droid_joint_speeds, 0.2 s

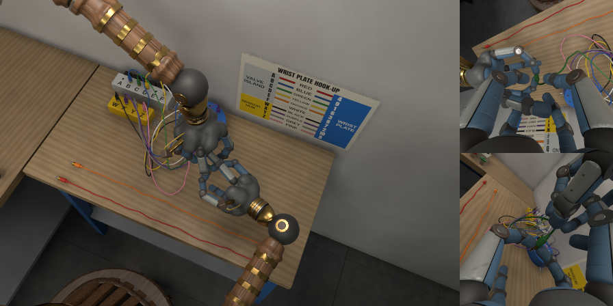R joints 80 16 -80 99 95 -82 13, 594 -82 190, 12 98 -18, 99 -12 0, 7, tips 0 -14 162, 115 0 177, 0 12 161, -116 0 177. L joints 16 107 -118 105 105 -50 28, 595 -77 259, -2 -17 -99, -61 78 -12, 44, tips 0 32 179, 32 0 179, 0 -31 179, -32 0 179. Torso joints 510. Base. Camera 214 -379 1243, 39 23 -89, 59 -81 5

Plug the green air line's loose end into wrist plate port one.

[-0.01, 0.00, 0.00, -0.01, 0.00, 0.00, 0.00, 1.00, 0.000, 0.000, 0.000, 0.000, 0.000, 0.000, 0.000, 0.000, 0.000, 0.000, 0.000, 0.000, -0.04, -0.19, -0.09, -0.08, -0.17, 0.10, 0.03, 0.80, 0.000, -0.018, 0.000, -0.016, 0.000, 0.000, 0.000, 0.015, -0.001, 0.015, 0.001, -0.002, 0.000, 0.000, 0.000, 0.00]
